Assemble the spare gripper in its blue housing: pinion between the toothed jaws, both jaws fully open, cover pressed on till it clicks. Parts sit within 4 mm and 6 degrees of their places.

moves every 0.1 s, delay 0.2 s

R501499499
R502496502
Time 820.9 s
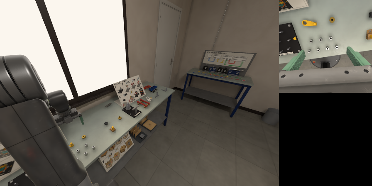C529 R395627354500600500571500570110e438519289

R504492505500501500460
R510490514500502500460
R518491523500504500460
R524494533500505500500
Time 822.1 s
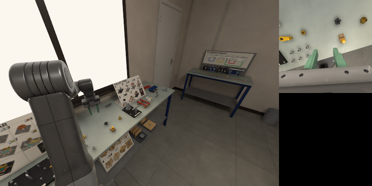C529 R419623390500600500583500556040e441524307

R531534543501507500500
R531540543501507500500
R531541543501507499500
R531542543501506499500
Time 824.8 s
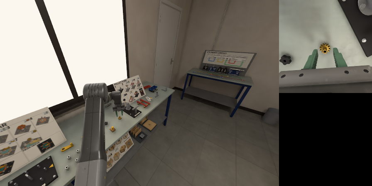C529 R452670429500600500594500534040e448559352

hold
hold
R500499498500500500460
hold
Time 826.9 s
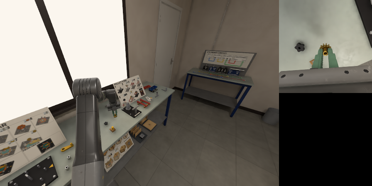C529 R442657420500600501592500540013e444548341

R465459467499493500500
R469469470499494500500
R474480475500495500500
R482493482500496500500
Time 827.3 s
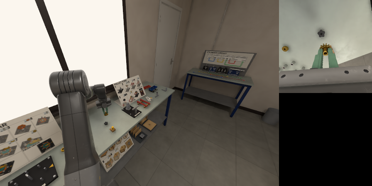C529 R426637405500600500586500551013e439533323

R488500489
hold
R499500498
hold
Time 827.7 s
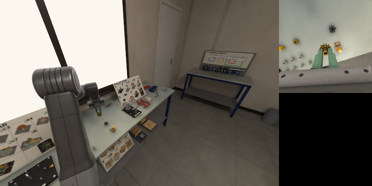C529 R419635399500600500584500555013e437531319

hold
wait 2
B500499500
B500496500
B501490500
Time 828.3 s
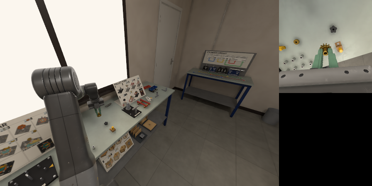C529 R419635398500600500584500555013e437531319

B501485500
B502480500
B502475500
B502470500
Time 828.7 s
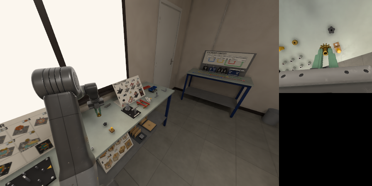C529 R419635398500600500584500555013e437531319

B503466500
B503461500
B503457500
B504452500
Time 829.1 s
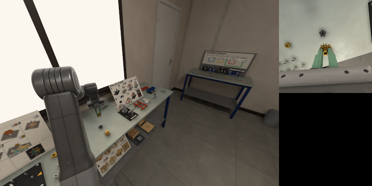C529 R419635398500600500584500555013e437531319

B504449500
B504445500
B505442499
B505438499
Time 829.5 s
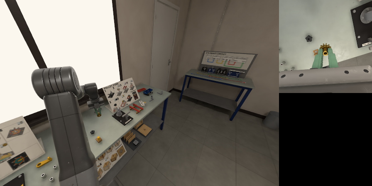C529 R419635398500600500584500555013e437531319

R500500499 B505435500
B505433500
B506431500
B506429500
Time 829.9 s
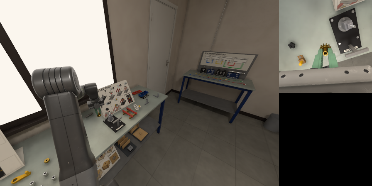C529 R419635398500600500584500555013e440531322

B506427500
B506425500
B506424500
B506424500
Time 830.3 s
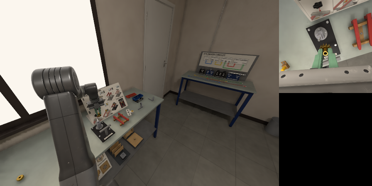C529 R419635398500600500584500555013e440531322

B506424500
B506424500
B506424499
B506425499
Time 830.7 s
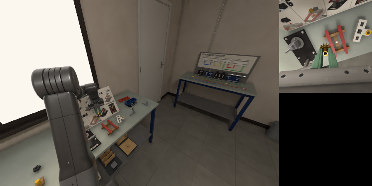C529 R419635398500600500584500555013e437531319

B506427500
B505428500
B505430500
B505432500
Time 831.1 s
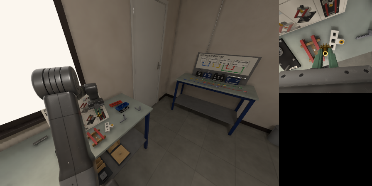C529 R419635398500600500584500555013e437531319

B506434500
R500499499500499500500 B505436500
R500499499 B505440500
B504444500
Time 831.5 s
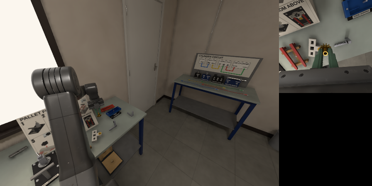C529 R419635398500600500584500555013e437531319

B504447500
B504451500
B504455500
B503459500
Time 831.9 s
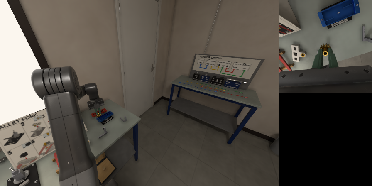C529 R419635398500600500583500555013e437531319

B503463500
B503468499
B502473499
B501478500
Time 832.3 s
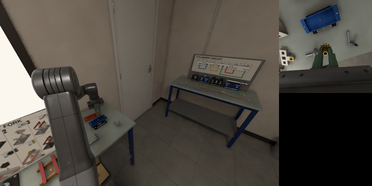C529 R419635398500600500583500555013e438531320

B501483501
B501488500
B501493500
hold
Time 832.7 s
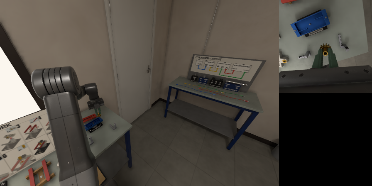C529 R418635398500600500583500555013e437531319

hold
hold
hold
R494502500500496500500
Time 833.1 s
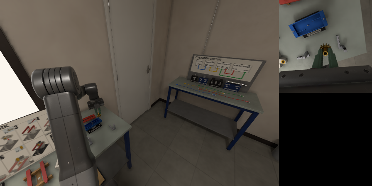C529 R419635398500600500583500555013e437531319

R486508501500491500500
R474520504500483500500
R464530506500476500500
R460538506501474500500
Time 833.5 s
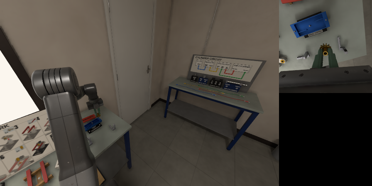C529 R415638399500600500578500563013e433534322

R463539505501476501500
R474530504501483501500
R486519502500490501500
R495507500
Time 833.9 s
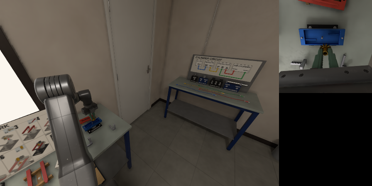C529 R399654402500600500551500586013e423544329

R499501499500499500500
hold
hold
hold
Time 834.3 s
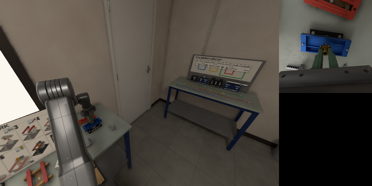C529 R397657402500600500546500589013e422546330

hold
hold
R501499499
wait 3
R500500499
R500501499
R500503499
R500504499
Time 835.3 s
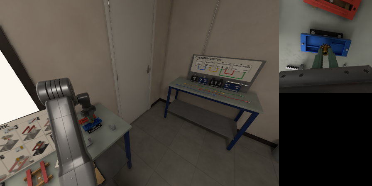C529 R397658402500600500546500589013e422546330

R500505499
R500505499
R500505499
R500505499
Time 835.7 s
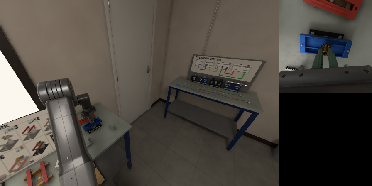C529 R397660402500600500546500589013e421547331

R500505499
R500505499
R500504499
R500504499
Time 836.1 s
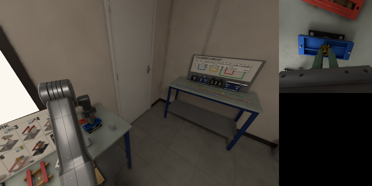C529 R397662402500600500546500589013e421548332

R501503499
hold
hold
R500500499500500500527
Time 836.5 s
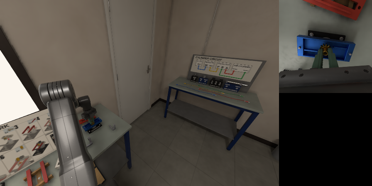C529 R397664402500600500546500589013e420549333

hold
hold
hold
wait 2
R501498499501499500500
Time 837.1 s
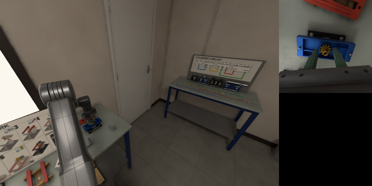C529 R397664402500600500546500589040e420549333

R506491498501496500500
R513482497500492500500
R527474496500482500500
R540473495500472500500
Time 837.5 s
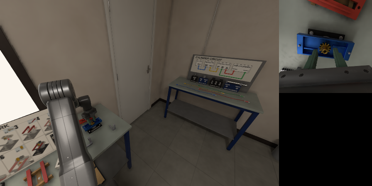C529 R399661402500600500540500592040e423546331

R550481494500466500500
R553493494500463500500
R554499494500462500500
R554500494500462499500
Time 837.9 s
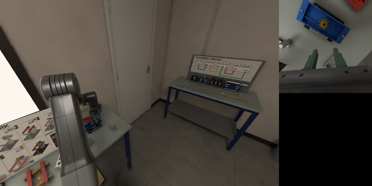C529 R416653400500600500502500600040e431539328

R553503493500463499500
R549507494500466499500
R537513495500474500500
R523516496500483500500
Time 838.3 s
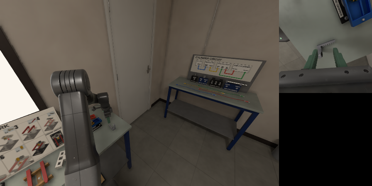C529 R441655398500600500444500583040e444535328

R510510497500492499500
R503502498
R500499498501500500500
hold
